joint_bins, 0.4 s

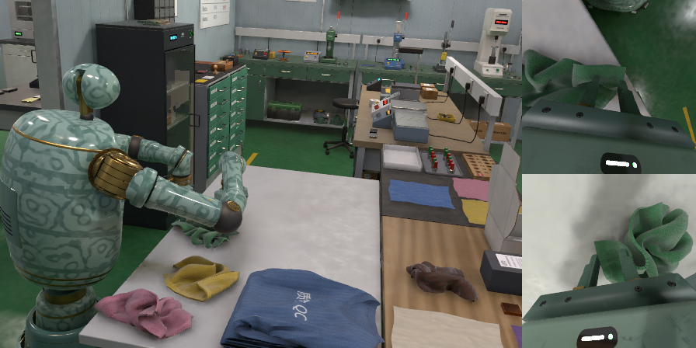R joints 72 26 -61 94 112 -132 9, 527 -133 847, 0 0 -100, -99 -11 0, 36. L joints 81 14 -81 107 114 -122 125, 410 2 846, -1 0 -100, 12 99 -1, 34. Torso joints 250. Base. Camera -405 -1433 1599, 59 73 -34, 79 -62 5

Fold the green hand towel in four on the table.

119 126 130 124 114 135 118 82 119 128 126 125 115 133 121 78 128 128 128 128
